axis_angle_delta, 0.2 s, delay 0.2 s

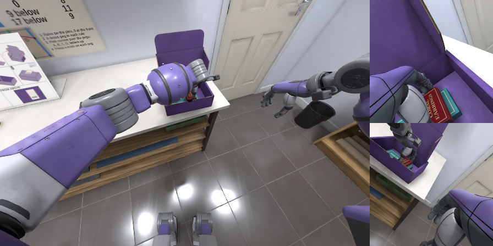R 458 -320 142, -8 -3 -100, 94 34 -9, 44, tips 15 17 124, 21 76 126, 4 76 125, -13 77 122. L 645 -28 39, 0 0 -100, -96 -28 0, 85, tips 16 4 124, 24 -96 125, 6 -96 125, -10 -40 64. Base. Head 0 56. Camera 159 0 492, 56 0 -83, 0 -100 0

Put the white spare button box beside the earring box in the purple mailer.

right position: 0.0 0.0 0.0; gripper: 4.5; thumb: 0.0 0.1 0.1; index: 0.0 0.0 0.0; middle: 0.0 0.0 0.0
left position: 0.0 0.0 0.6; gripper: 8.5; thumb: 0.0 -0.1 0.0; index: 0.0 0.0 0.0; middle: 0.0 0.0 0.0; ring: 0.0 0.0 0.1
base: 0.0 0.0 0.0
